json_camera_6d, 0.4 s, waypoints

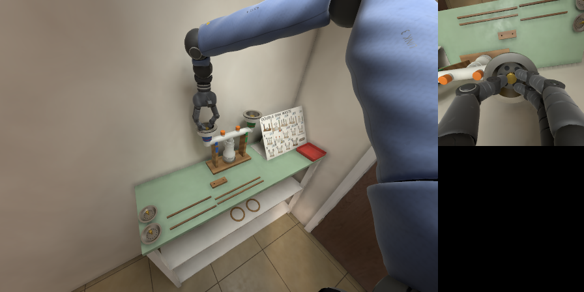R -66 -109 754, 0 78 62, -96 18 -23, 13, tips 0 -18 177, 15 17 178, -15 17 178. Base. Head -8 38. Camera 715, 0 -78 -62
{"arm": {"position": [-0.066, -0.109, 0.754], "rotation": [0.291, 0.593, -0.751, -0.957, 0.180, -0.229], "gripper": 0.013, "thumb": [0.000, -0.018, 0.177], "index": [0.015, 0.017, 0.178], "middle": [-0.015, 0.017, 0.178]}, "base": [0.000, 0.000, 0.000], "head": [-0.133, 0.663]}

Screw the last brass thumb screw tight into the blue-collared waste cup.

{"arm": {"position": [-0.065, -0.110, 0.754], "rotation": [0.891, 0.283, -0.354, -0.454, 0.552, -0.700], "gripper": 0.013, "thumb": [0.000, -0.018, 0.177], "index": [0.015, 0.017, 0.178], "middle": [-0.015, 0.017, 0.178]}, "base": [0.000, 0.000, 0.000], "head": [-0.132, 0.663]}
